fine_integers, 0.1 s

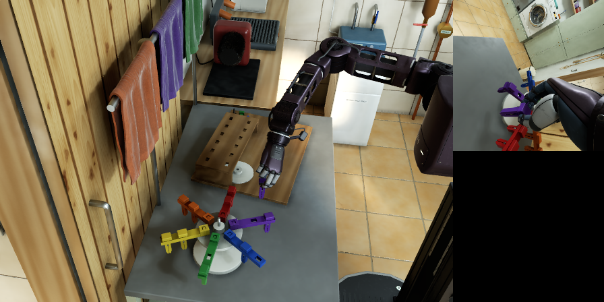R 531 78 194, 37 5 -93, -14 99 -1, 15, tips 12 24 104, 20 52 105, 6 52 105, -9 36 47, -18 35 43. Base. Camera 510 1016 1093, 11 -76 -65, -99 -15 2
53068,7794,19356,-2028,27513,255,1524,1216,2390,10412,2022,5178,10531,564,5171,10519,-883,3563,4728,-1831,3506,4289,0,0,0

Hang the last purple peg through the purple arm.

54189,13578,20298,-4777,27210,806,29,1294,3789,10014,1895,4482,10313,508,4415,10212,-900,3578,4698,-1797,3511,4298,-1,0,0
